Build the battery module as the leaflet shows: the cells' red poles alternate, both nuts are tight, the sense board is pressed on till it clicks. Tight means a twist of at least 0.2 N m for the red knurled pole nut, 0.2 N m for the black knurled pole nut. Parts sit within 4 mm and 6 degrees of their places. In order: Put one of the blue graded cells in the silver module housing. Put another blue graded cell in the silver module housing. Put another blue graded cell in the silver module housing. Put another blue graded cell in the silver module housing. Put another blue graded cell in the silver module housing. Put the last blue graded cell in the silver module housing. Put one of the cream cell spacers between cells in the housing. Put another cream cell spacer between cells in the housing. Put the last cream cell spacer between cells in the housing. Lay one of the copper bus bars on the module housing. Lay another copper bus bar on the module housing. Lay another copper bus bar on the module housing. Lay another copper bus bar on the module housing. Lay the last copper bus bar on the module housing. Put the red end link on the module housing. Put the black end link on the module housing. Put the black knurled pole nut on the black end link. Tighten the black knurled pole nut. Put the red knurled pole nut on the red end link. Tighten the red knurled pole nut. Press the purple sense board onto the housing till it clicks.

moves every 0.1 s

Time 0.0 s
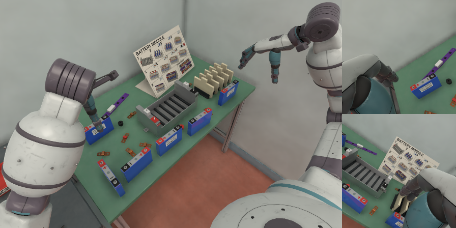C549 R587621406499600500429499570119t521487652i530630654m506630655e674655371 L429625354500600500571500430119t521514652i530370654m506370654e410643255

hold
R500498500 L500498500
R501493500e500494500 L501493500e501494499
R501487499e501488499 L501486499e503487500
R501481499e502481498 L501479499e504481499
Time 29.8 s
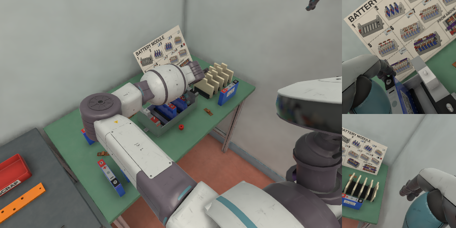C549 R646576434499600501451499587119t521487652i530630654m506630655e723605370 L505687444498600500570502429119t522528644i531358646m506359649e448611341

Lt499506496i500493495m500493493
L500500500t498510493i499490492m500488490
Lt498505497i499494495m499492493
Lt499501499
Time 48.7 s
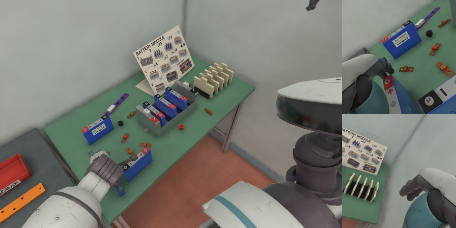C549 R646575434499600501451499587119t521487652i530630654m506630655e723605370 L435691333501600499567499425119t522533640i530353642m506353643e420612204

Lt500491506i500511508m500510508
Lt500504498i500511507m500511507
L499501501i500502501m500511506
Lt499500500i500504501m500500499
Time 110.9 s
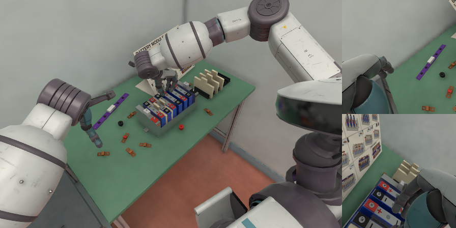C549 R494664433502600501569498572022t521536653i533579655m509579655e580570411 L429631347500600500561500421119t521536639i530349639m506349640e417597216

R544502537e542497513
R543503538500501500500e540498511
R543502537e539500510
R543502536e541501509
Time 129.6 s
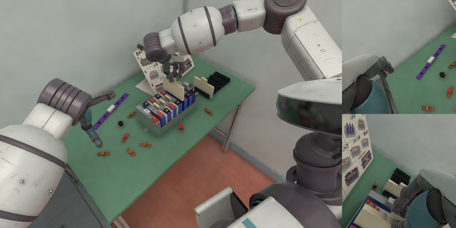C549 R501652441500600501572499569007t521543653i534570655m509571654e590566412 L429632347500600500561500421119t521536639i530349639m506349640e417597216

R501512500
R500511500
R500507500
R500502499
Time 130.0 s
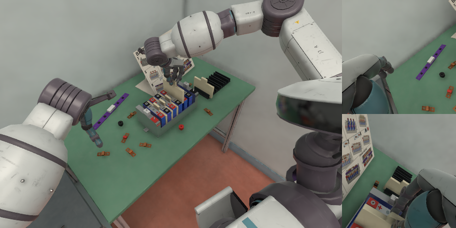C549 R502657441500600501572499569007t521543653i534570655m509571654e589568413 L429632347500600500561500421119t521536639i530349639m506349640e417597216

hold
hold
R500511500
R500524500
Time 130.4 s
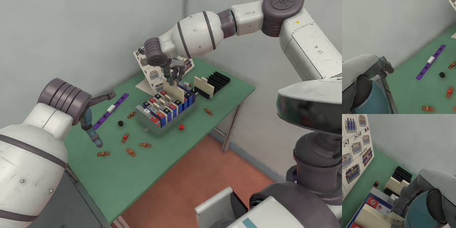C549 R502658441500600501572499569007t521543653i534570655m509571654e589569413 L429631347500600500561500421119t521536639i530349639m506349640e417597216

R500536500e493518504
R500537501e491517503
R500532500
R500523499
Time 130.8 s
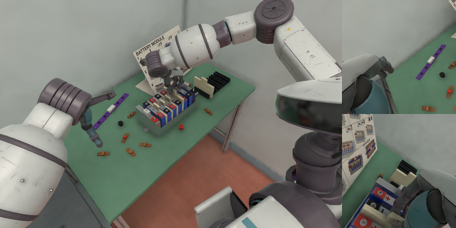C549 R501673441500600501573499569007t521543653i534570655m509571654e586576415 L429632348500600500561500421119t521536639i530349639m506349640e417597216

R501516499
R501512499
R500506500
hold
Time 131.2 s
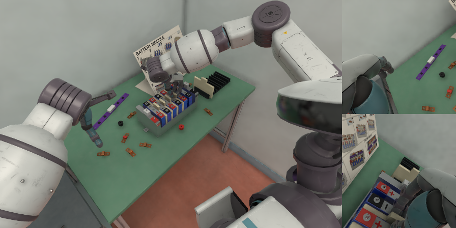C549 R502678441500600501572499569007t521543653i534570655m509571654e586579416 L429631347500600500561500421119t521536639i530349639m506349640e417597216

hold
R500501500
Rt501513496i499493498m500494498
Rt500504499i500498499m500498499
Rt500499500i500501500m500501500
R500500500
Ri500501500m500501500
Rt500499500m500501500
Rt500497500i500503500m500503500
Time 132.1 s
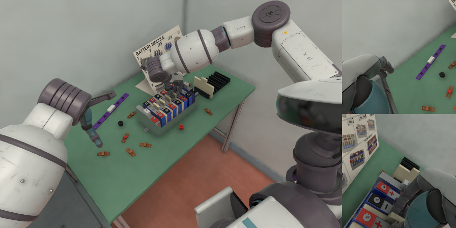C549 R502678441500600501572499569011t521541653i534572655m509573654e586579416 L429632347500600500561500421119t521536639i530349639m506349640e417597216

Rt500494500i500508500m500506500
Ri500506500
Rt500498500
Rt500501500
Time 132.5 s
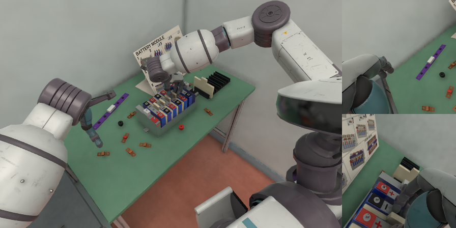C549 R502678441500600501572499569022t521536653i534579655m509578654e586579416 L429632347500600500561500421119t521536639i530349639m506349640e417597216

hold
R500499500
R500489500
R502476502e505484497
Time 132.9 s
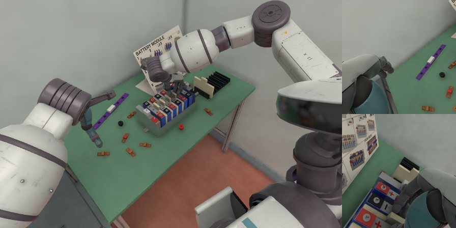C549 R502676441500600501572499569021t521537653i534579655m509579655e586579416 L429632347500600500561500421119t521536639i530349639m506349640e417597216

R512467510
R524467518
R536479528e539488506
R544494533e541494507
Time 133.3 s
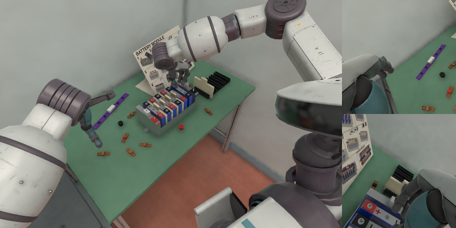C549 R510664448500600501572499569021t521537653i534579655m509579655e596571416 L429631347500600500561500421119t521536639i530349639m506349640e416598216

R547504536e544498507
R546505536499499500500e542500506
R546503535
R546504534
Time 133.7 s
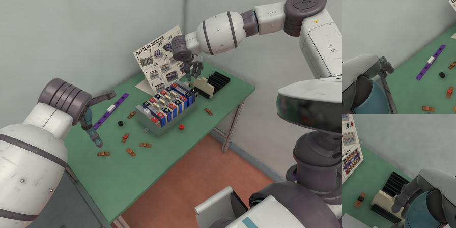C549 R530665462500600500572500570021t521537653i534579655m509579655e614571419 L429632348500600500561500421119t521536639i530349639m506349640e417597216

R546505534500500500500e538506503
R543507533e536511503
R530512523e529518504
R516517512e516521505
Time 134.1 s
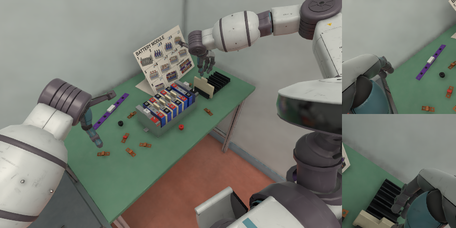C549 R547669475500600499572501570021t521537653i534579655m509579655e629576420 L429632347500600500561500421119t521536639i530349639m506349640e417598216

R505513504e505512503
hold
hold
hold
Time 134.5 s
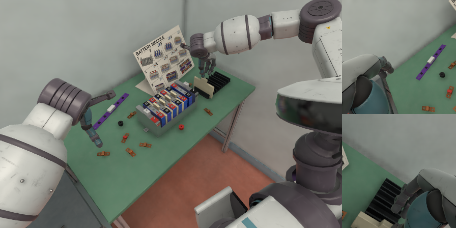C549 R548672476500600500572500570021t521537653i534579655m509579655e630579421 L428632347500600500561500421119t521536639i530349639m506349640e416597216

R500512500500499500500
R499524500
R499528499
R499520500e496508502
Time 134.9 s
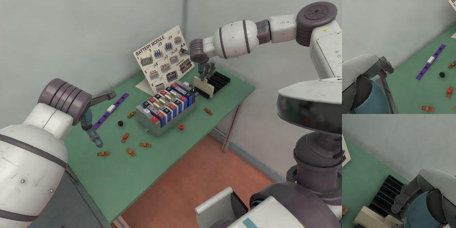C549 R548679476500600499571500570021t521537653i534579655m509579655e629584422 L429632347500600500561500421119t521536639i530349639m506349640e417597216

R500511500e498501500
Re499500500
hold
hold
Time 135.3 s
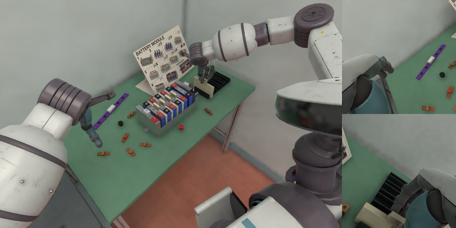C549 R547682476500600500571500570021t521537653i534579655m509579655e628584422 L429631347500600500561500421119t521536639i530349639m506349640e416598216

Rt500503500i500497500m500498500
Rt500506500i500494500m500495500
Ri500494500m500495500
Rt500505500i500493500m500495500
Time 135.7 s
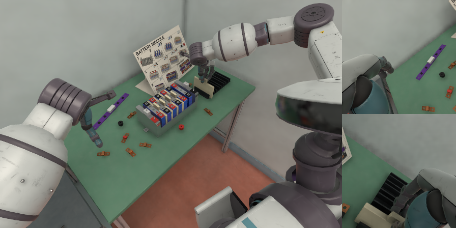C549 R548682476500600500571500570012t521542653i534574655m509574655e628584422 L429632347500600500561500421119t521536639i530349639m506349640e416598216

Rt500505500i499493500m500495500
Rt500500499i499499500m500495500
Rt501505498i499496498m500499499
Rt501512496i499494497m499497497
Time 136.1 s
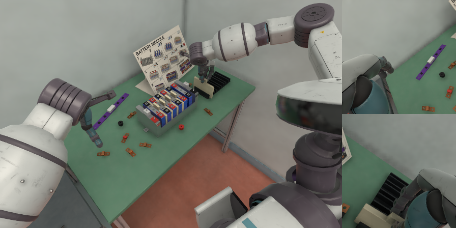C549 R548682476500600500571500570009t521541654i534571655m509571655e628584422 L429632347500600500561500421119t521536639i530349639m506349640e416598216

Rt502518495i499491497m499495497
Rt502519494i498490497m499493497
hold
R500498500
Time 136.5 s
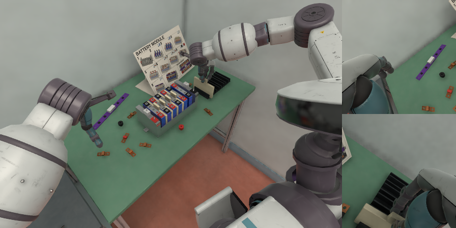C549 R548682476500600500571500570007t521544653i534570655m509571654e628584422 L429632347500600500561500421119t521536639i530349639m506349640e416598216

R500491500
R500483500
R500477500
R500477499
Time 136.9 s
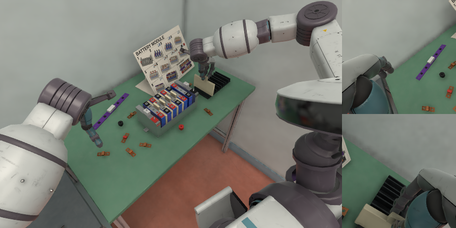C549 R548676476500600500571500570007t521544653i534570655m508571654e630582422 L429632347500600500561500421119t521536639i530349639m506349640e416598216

R500485500e500491498
hold
hold
hold
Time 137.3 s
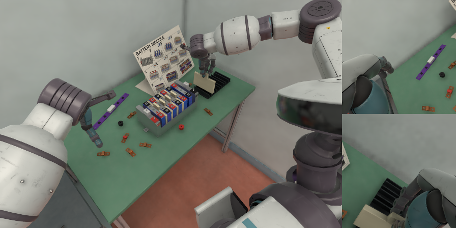C549 R548673476500600500571500570007t521544653i534570655m508571654e630580421 L429632347500600500561500421119t521536639i530349639m506349640e417598216

hold
hold
R500488499
R498476498
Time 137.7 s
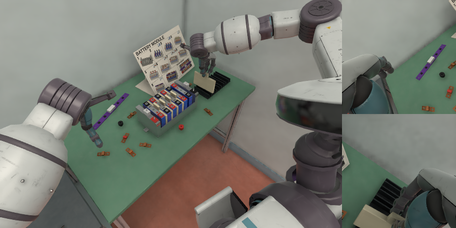C549 R548670476500600500571500570007t521544653i534570655m508571654e630579421 L429632348500600500561500421119t521536639i530349639m506349640e417598216

R494462496e501482495
R490456493e496478494
R482454488501501500500e489478494
R475458483501501499500e481479494
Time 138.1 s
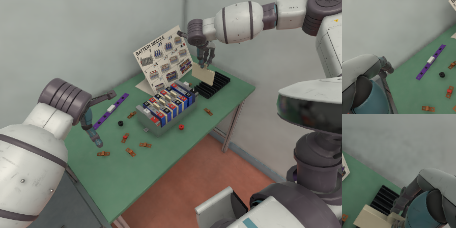C549 R542653472500600501572500570007t521544653i534570655m508571654e629571419 L429632347500600500561500421119t521536639i530349639m506349640e416597216

R468466478e474483495
R463473475500501499500e469485495
R460483472501501499500e464491496
R457487471501501499500e460492495
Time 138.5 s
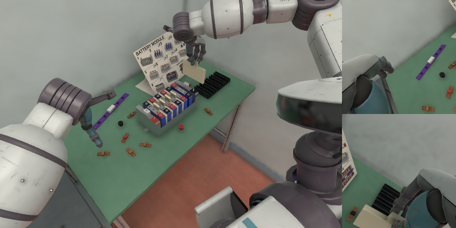C549 R527642461501600502572498569007t521544653i534570655m508571654e617565417 L429632347500600500561500421119t521536639i530349639m506349640e416597216

R457494470500501499500e458494494
R457498471500501500500
R465512475501501500500
R474525481
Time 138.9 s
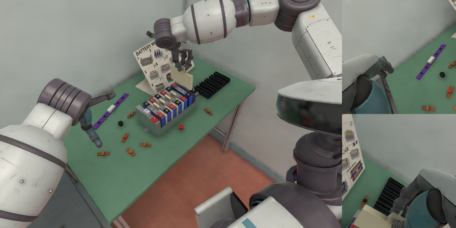C549 R511644450502600503573497568007t521544653i534570655m508571654e601564415 L428632347500600500561500421119t521536639i530349639m506349640e417597216

R486529490500501500500e481513501
R494523497
R500512499
hold
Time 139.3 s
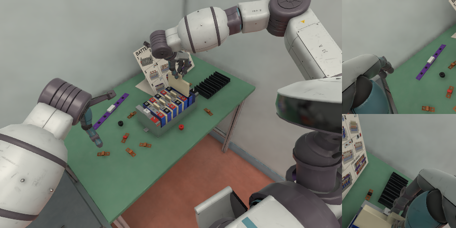C549 R508652449502600503574497567007t521544653i534570655m508571654e596569415 L429632348500600500561500421119t521536639i530349639m506349640e417597216

hold
hold
R500504500
R500509500500500499500
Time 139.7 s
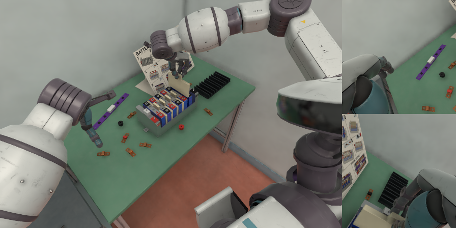C549 R509653448502600503574497567007t521544653i534570655m508571654e596569415 L429632347500600500561500421119t521536639i530349639m506349640e417597216

R500512500
R500511500
R500507499
hold
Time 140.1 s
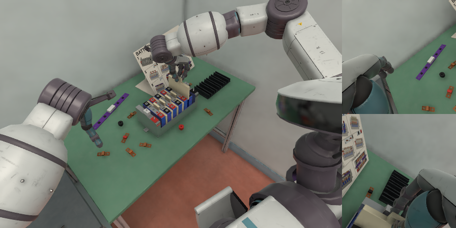C549 R509657448502600503574496567007t521544653i534570655m508571654e595572416 L429632347500600500561500421119t521536639i530349639m506349640e417597216

hold
R500499500
R500501500
R500511500
R500524500e496510502
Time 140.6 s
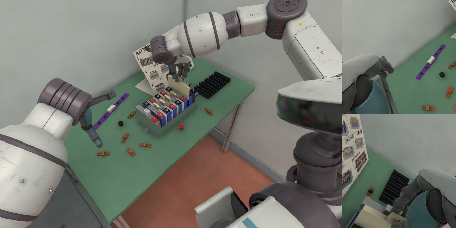C549 R509658448502600503574496567007t521544653i534570655m508571654e595573416 L429631347500600500561500421119t521536639i530349639m506349640e417597216

R500534500e494515503
R500537500e494519504
R500532500e496515503
R501525499t502517495
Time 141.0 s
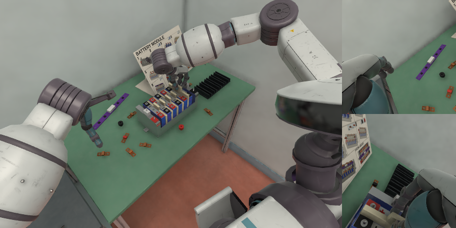C549 R509673448503600503574496567007t521544653i534570655m508571654e592580418 L429632347500600500561500421119t521536639i530349639m506349640e416598216

R500515500
R500512499
R500506500
hold
